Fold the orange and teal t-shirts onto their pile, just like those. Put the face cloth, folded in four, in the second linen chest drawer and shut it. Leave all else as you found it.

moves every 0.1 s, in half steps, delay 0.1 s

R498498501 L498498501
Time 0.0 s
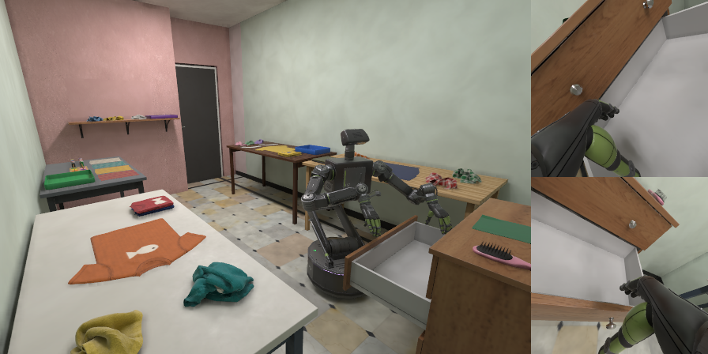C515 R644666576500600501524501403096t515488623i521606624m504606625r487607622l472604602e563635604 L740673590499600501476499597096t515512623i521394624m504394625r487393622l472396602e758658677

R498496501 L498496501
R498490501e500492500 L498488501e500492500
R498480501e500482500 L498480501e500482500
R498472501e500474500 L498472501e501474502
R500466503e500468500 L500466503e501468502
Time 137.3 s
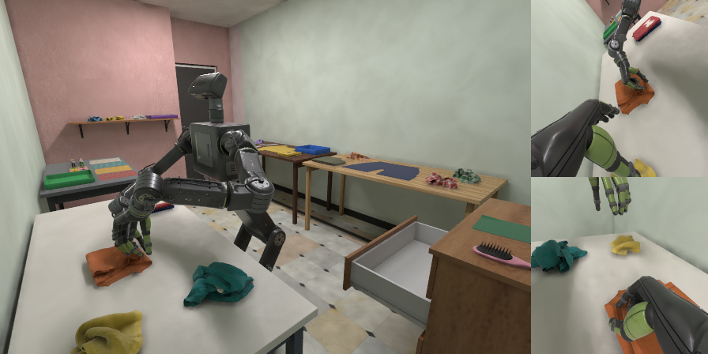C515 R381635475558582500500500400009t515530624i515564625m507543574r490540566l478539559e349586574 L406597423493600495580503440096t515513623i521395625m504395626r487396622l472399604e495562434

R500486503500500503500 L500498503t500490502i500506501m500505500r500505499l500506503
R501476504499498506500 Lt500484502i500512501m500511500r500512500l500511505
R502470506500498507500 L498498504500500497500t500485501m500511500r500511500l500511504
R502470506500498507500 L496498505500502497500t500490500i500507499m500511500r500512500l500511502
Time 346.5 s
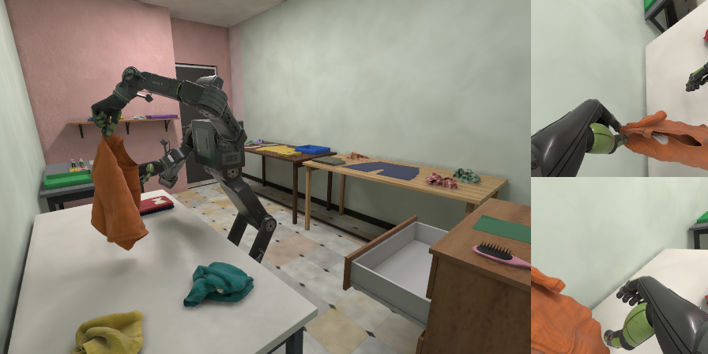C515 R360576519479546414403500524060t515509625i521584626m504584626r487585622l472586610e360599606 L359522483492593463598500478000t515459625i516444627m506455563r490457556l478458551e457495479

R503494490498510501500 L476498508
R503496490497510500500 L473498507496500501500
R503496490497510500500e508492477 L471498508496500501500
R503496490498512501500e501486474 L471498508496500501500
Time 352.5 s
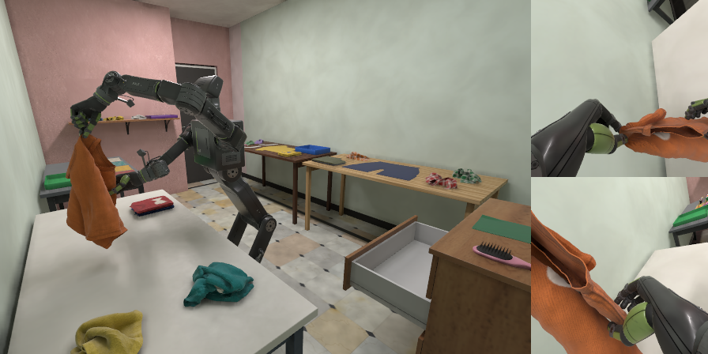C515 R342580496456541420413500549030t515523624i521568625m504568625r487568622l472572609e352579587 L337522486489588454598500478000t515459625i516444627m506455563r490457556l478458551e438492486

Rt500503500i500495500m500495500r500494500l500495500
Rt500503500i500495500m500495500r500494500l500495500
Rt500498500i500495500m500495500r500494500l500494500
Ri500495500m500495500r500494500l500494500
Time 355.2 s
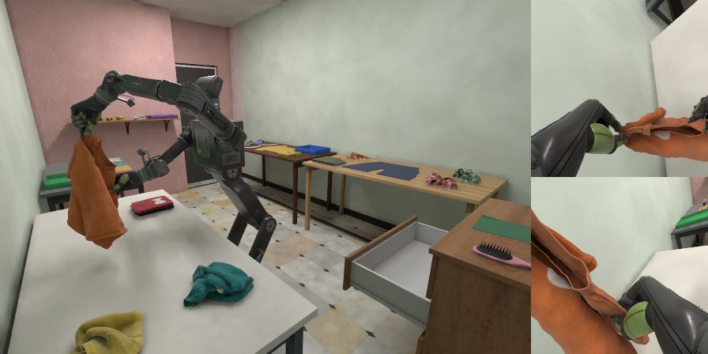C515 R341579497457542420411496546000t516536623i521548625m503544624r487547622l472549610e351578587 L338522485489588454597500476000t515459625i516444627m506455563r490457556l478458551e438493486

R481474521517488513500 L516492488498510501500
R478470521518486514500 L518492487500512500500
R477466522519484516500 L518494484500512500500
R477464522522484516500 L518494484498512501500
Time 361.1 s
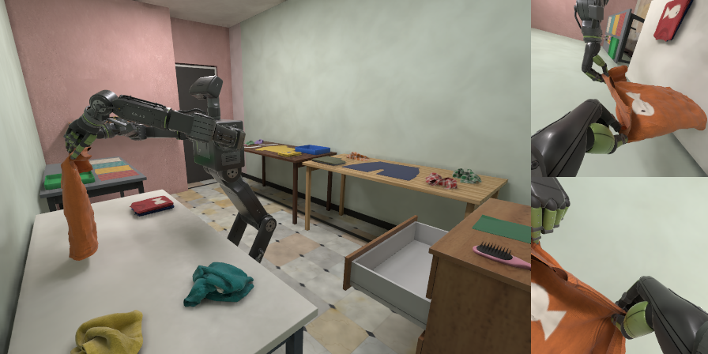C515 R307540506457574449452433443000t515537623i521548625m503545624r487547622l472549610e321532620 L341537462452580463561500421000t515459625i516444627m506455563r490457556l478458551e448516472

R494524499 L497524500
R504528505 L504526505
R511530512502500499500 L513530511502500499500
R519534516 L519532516
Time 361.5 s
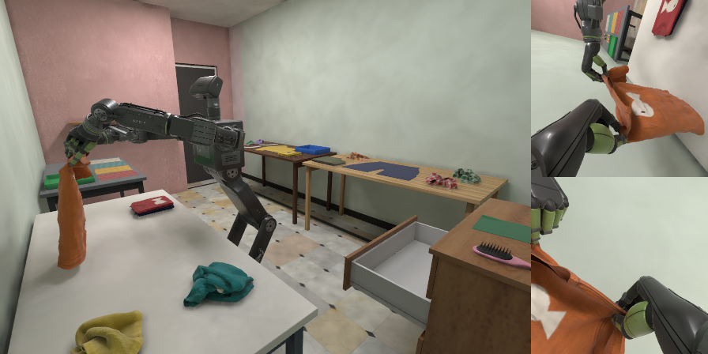C515 R306546506456573448453431445000t515537623i521548625m503545624r487547622l472549610e321537620 L341543462451578462561500421000t515459625i516444627m506455563r490457556l478458551e449519471

R528534522503498498500e498512514 L527536523502500496500
R532538526e499512513 L533538528
R536540533503500498500e499516516 L538540532503502498500
R543542535503500498500 L542544534503502498500
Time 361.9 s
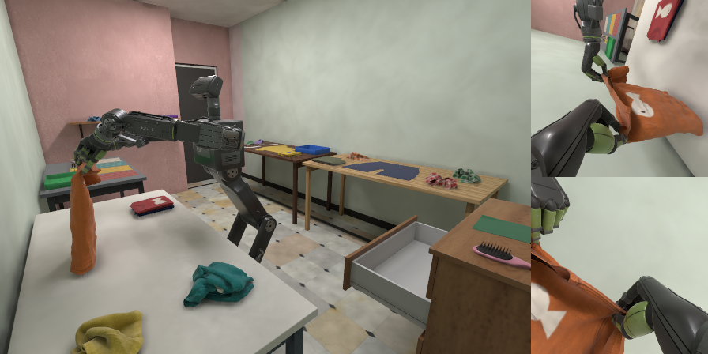C515 R312554510457574449452433443000t515537623i521548625m503545624r487547622l472549610e320540623 L347551467452580463561500421000t515459625i516444627m506455563r490457556l478458551e455522470

R547548537505500496500 L547550537504500495500
R547544537503498498500 L548544539502500496500e545512497
R551548539503498498500 L551546542502500496500e546512499
R548546539505500496500 L550546541502500496500e540510500
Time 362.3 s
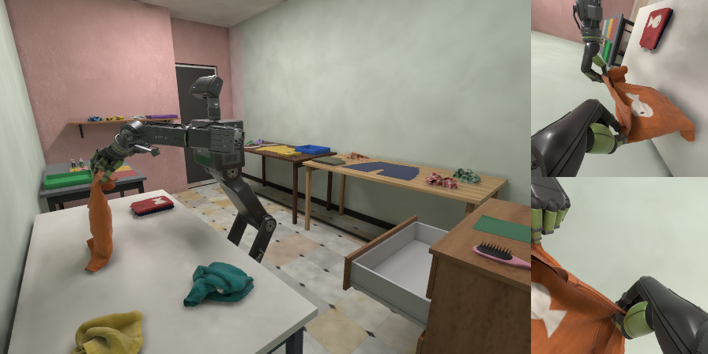C515 R322565518459576450451436441000t515537623i521548625m503545624r487547622l472549610e320546626 L357562474454582465561500420000t515459625i516444627m506455563r490457556l478458551e465526469

R547548537505500496500 L548548539504500495500
R545546534503498498500 L543546535
R542546534505498496500e506522505 L542546534503500498500
R538542532506500495500e504518505 L540544530502500496500
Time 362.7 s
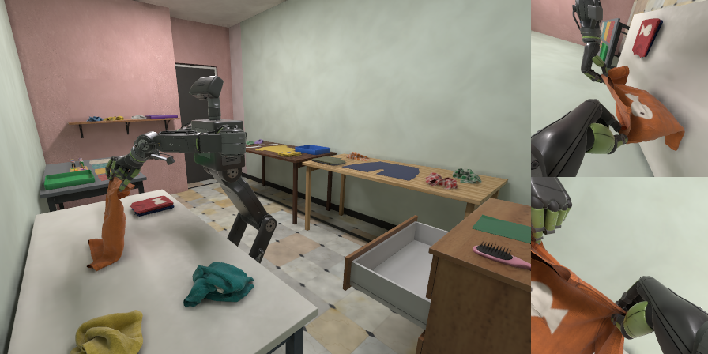C515 R333575526461579452450438439000t515537623i521548625m503545624r487547622l472549610e321552629 L367573482456584467561500420000t515459625i516444627m506455563r490457556l478458551e474528469

R537542530506500495500e505520504 L537542530502500496500
R536544528506500495500e507524502 L538546532502500496500
R536542528505500496500e507524502 L537544530503500498500
R536542528505498496500 L537542530503502498500
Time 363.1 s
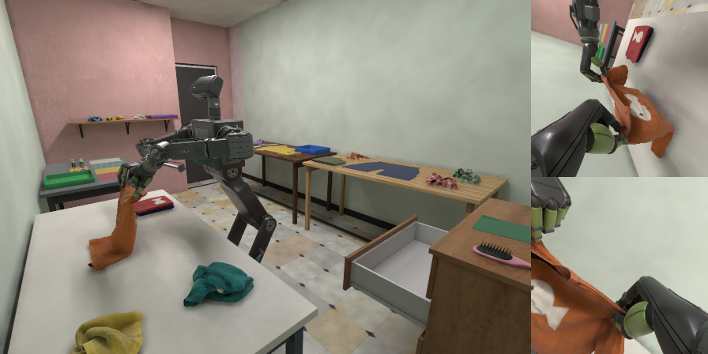C515 R339584531463582456448442437000t515537623i521548625m503545624r487547622l472549610e322557630 L374582488458585468561500421000t515459625i516444627m506455563r490457556l478458551e481531470

R534540527506498495500 L534540530502500496500
R533538528506500495500 L533538528
R532538526505500496500 L533538528502500499500
R530536525505500496500 L532536526502502499500
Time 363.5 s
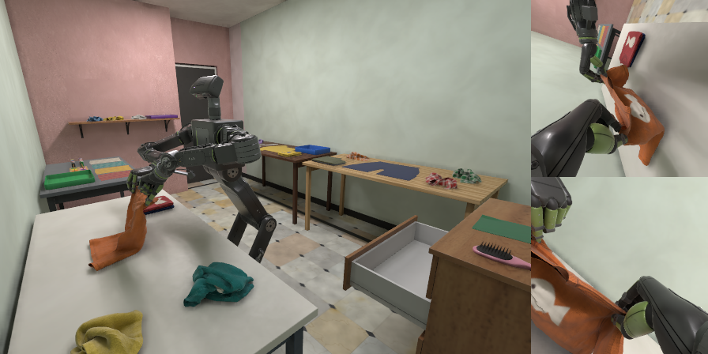C515 R347593537466585459447447434000t515537623i521548625m503545624r487547622l472549610e324563631 L382591493460586469561500421000t515459625i516444627m506455563r490457556l478458551e486534471

R530534525505498496500e507518500 L530536525502500496500
R529532523503498498500e506516501 L529534523
R525530521503500498500 L527532523502500499500
R525528521504500495500 L527530523502500499500
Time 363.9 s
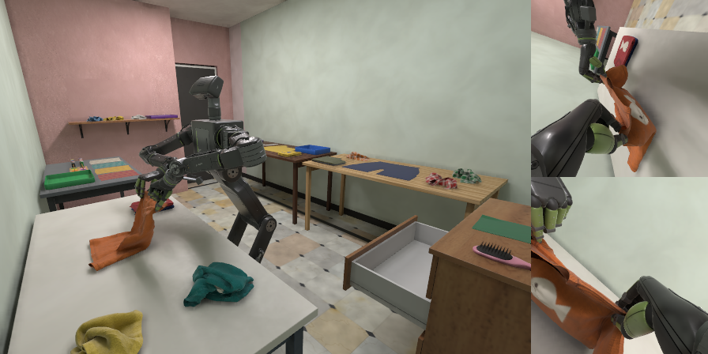C515 R354602542469587461446450432000t515537623i521548625m503545624r487547622l472549610e326568631 L389600499462588471561500421000t515459625i516444627m506455563r490457556l478458551e490537472

R524526519 L524526522
R520524517503500498500 L521524519500500497500
R511516512 L512514513
R504504505
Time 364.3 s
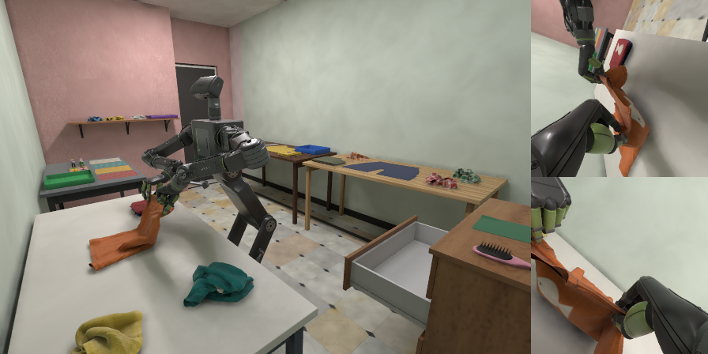C515 R359607546471588463445453431000t515537623i521548625m503545624r487547622l472549610e328572632 L394606503463588471561500420000t515459625i516444627m506455563r490457556l478458551e492539473

hold
L501498502
L501498502
hold
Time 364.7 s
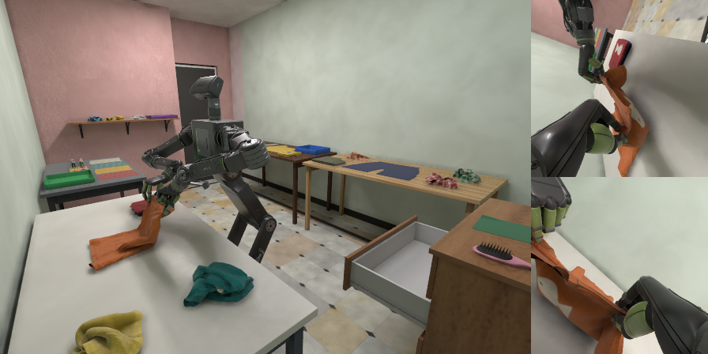C515 R359608546471588464445453431000t515537623i521548625m503545624r487547622l472549610e329573632 L394606503463588472561500420000t515459625i516444627m506455563r490457556l478458551e492539473

hold
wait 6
R510508510502492499500 L510510510
R520520517503484498500 L522522516
R528528522504480499500e498496524 L530530520502500499500
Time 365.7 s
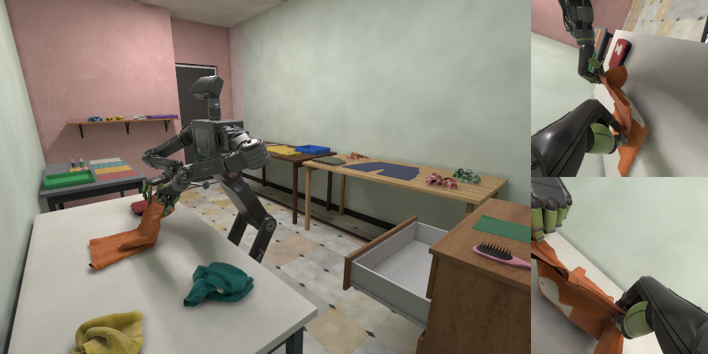C515 R359608546471588463445453430000t515537623i521548625m503545624r487547622l472549610e328573633 L395607503463588471561500420000t515459625i516444627m506455563r490457556l478458551e493539473

R531530522504478499500e497492522 L531532522
R533532521505476496500e498492524 L533534521502500499500
R534534520505474496500e499494526 L537538520502500496500
R537536520506472495500e499494523 L540540520502500496500
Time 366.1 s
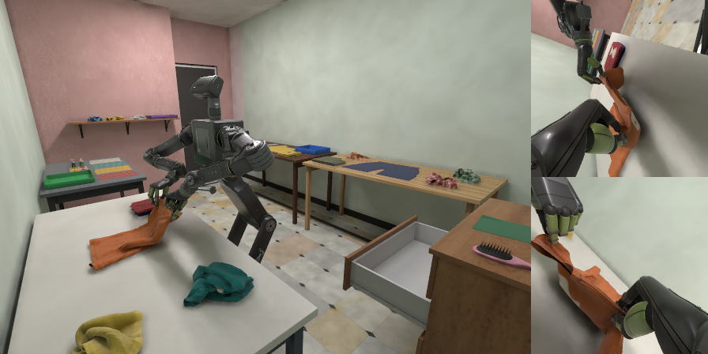C515 R367615550479590462458457420000t515537623i521548625m503545624r487547622l472549610e328572638 L402615508464589473561500420000t515459625i516444627m506455563r490457556l478458551e496541474

R537538520508472497500e497494517 L541540522
R539538519508476497500 L540540520503500498500
R539538516508480497500 L541538519
R541536515508486497500 L543538515502500496500
